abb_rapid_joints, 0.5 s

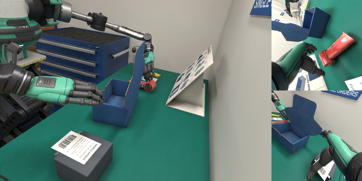R joints 9 53 -3 120 73 -52 5, 482 -199 965, 14 42 -90, 88 37 31, 96, tips 15 -35 107, 21 128 108, 4 129 109, -12 129 105, -30 124 84. L joints 75 51 -78 59 125 -61 -118, 622 309 886, 49 -6 -87, 15 99 2, 88, tips 15 5 125, 21 -98 125, 4 -98 125, -13 -99 122, -27 -96 106. Torso joints 271. Base. Camera 742 -534 1244, -20 85 -48, 96 28 9
T_ROB_R: MoveAbsJ [8.8,53.4,-3.4,120.2,72.8,-51.6,5.2], vmax, fine, tool0;
T_ROB_R: g_MoveTo 96.0;
T_ROB_R: Set_thumb [14.9,-35.1,107.0];
T_ROB_R: Set_index [21.2,128.4,108.0];
T_ROB_R: Set_middle [4.0,129.4,109.2];
T_ROB_R: Set_ring [-12.3,129.5,105.2];
T_ROB_R: Set_little [-30.4,124.2,84.5];
T_ROB_L: MoveAbsJ [75.2,51.4,-78.0,58.7,125.2,-60.7,-118.1], vmax, fine, tool0;
T_ROB_L: g_MoveTo 87.8;
T_ROB_L: Set_thumb [15.0,4.7,124.6];
T_ROB_L: Set_index [20.9,-98.1,125.3];
T_ROB_L: Set_middle [4.2,-98.1,125.1];
T_ROB_L: Set_ring [-12.7,-98.8,121.7];
T_ROB_L: Set_little [-27.4,-96.2,106.4];
Set_torso [271.1];
Set_base [0.0,0.0,0.0];

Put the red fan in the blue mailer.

T_ROB_R: MoveAbsJ [8.7,53.5,-3.2,120.4,72.9,-51.7,5.3], vmax, fine, tool0;
T_ROB_R: Set_thumb [15.2,-35.7,106.3];
T_ROB_R: Set_middle [4.0,130.0,108.7];
T_ROB_R: Set_little [-30.3,124.4,84.6];
T_ROB_L: MoveAbsJ [70.2,48.6,-79.6,54.5,128.5,-56.6,-124.7], vmax, fine, tool0;
T_ROB_L: g_MoveTo 74.2;
T_ROB_L: Set_thumb [15.1,-1.5,124.7];
T_ROB_L: Set_index [20.9,-89.3,125.4];
T_ROB_L: Set_middle [4.2,-89.7,125.1];
T_ROB_L: Set_ring [-12.7,-90.5,121.6];
T_ROB_L: Set_little [-27.8,-85.7,109.1];
Set_torso [270.1];
Set_base [0.1,0.1,0.0];
